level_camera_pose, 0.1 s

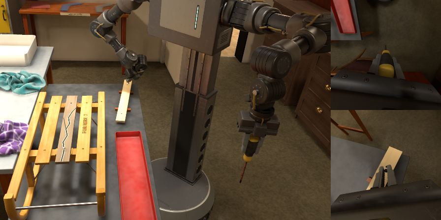R -153 954 1818, -36 82 45, 78 0 63, 9. L 315 608 766, 0 100 0, 100 0 -7, 29. Base. Camera 1744, 5 54 84, 100 -8 0
R462739704464582545578500563009 L579652442500600500600500493029 B500500500

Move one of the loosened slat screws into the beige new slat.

R460740707464582545578500563000 L579652442500600500600500493000
